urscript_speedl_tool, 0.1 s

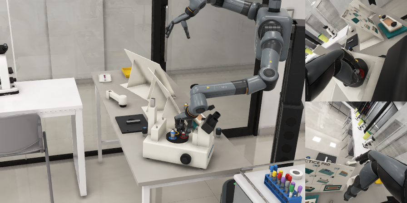R 153 566 2288, 0 100 0, -98 0 19, 96, tips 17 -13 122, 29 106 123, 6 107 125, -18 107 121. L 171 921 1787, 0 100 1, 60 1 -80, 15, tips 17 -31 123, 25 -62 125, 6 -63 124, -13 -42 57. Base. Camera 1059, 1 39 92, 100 -2 0

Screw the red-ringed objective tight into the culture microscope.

speedl(in_tool([0.000, 0.000, 0.000, 0.00, 0.00, 0.00]), a=5) # right
rq_move(0) # right
set_thumb([0.000, 0.000, 0.000]) # right
set_index([0.000, 0.000, 0.000]) # right
set_middle([0.000, 0.000, 0.000]) # right
set_ring([0.000, 0.000, 0.000]) # right
speedl(in_tool([-0.003, 0.003, 0.004, -0.01, 0.00, 0.09]), a=5) # left
rq_move(253) # left
set_thumb([-0.001, 0.044, 0.015]) # left
set_index([0.005, -0.035, 0.013]) # left
set_middle([0.000, -0.037, 0.015]) # left
set_ring([0.000, 0.000, 0.000]) # left
set_base([0.000, 0.000, 0.00])
